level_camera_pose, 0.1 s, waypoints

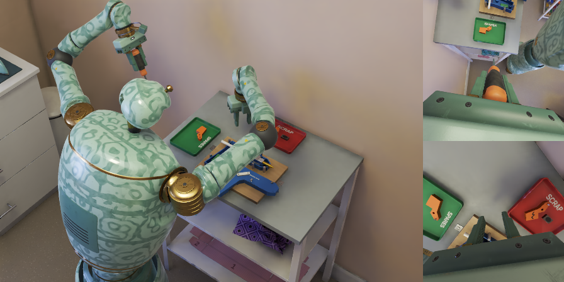R 113 1445 1571, 0 100 0, 96 0 27, 37. L -267 1258 1673, 32 90 -29, -67 0 -74, 31. Base. Camera 1514, 0 70 71, 100 0 0
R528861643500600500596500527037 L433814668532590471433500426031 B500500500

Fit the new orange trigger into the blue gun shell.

R519861645499600500562500578037 L433815668532590471433500426000 B500500499
